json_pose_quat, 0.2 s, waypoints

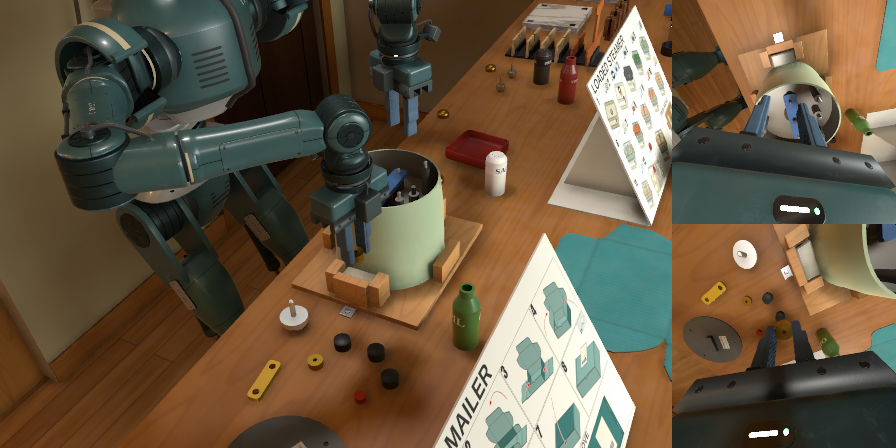R 492 -226 171, 0 1 -100, 25 97 1, 22. L 440 46 232, -1 1 -100, 89 -46 -1, 38. Base. Camera 883 -836 761, -45 66 -60, 86 50 -10
{"right": {"position": [0.492, -0.226, 0.171], "rotation": [0.001, -0.126, -0.992, -0.003], "gripper": 0.022}, "left": {"position": [0.440, 0.046, 0.232], "rotation": [0.006, -0.855, -0.519, 0.000], "gripper": 0.038}, "base": [0.000, 0.000, 0.000]}

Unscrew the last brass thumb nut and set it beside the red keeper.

{"right": {"position": [0.502, -0.272, 0.126], "rotation": [0.001, -0.284, -0.959, -0.003], "gripper": 0.000}, "left": {"position": [0.443, -0.008, 0.218], "rotation": [0.002, -0.761, -0.649, 0.000]}}
